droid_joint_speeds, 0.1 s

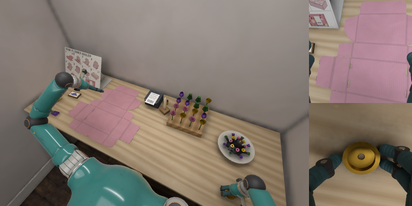R joints 108 129 -96 126 99 -72 -88, 320 -477 17, -1 0 -100, -28 96 0, 52, tips 0 -35 145, 12 34 146, -12 34 146. L joints 32 98 44 114 -98 106 -63, 457 465 302, 60 23 -77, 8 -97 -23, 126, tips 0 75 145, 12 -74 147, -12 -74 147. Torso joints 368. Base. Camera 53 -178 898, 57 29 -76, 43 -90 -2

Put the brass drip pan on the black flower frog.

[0.00, 0.00, 0.00, 0.00, 0.00, 0.00, 0.00, 0.67, 0.000, 0.018, 0.000, 0.000, -0.017, 0.000, 0.000, -0.016, 0.000, 0.00, 0.00, 0.00, 0.00, 0.00, 0.00, 0.00, 0.00, 0.000, 0.000, 0.000, 0.000, 0.000, 0.000, 0.000, 0.000, 0.000, 0.000, 0.000, 0.000, 0.00]
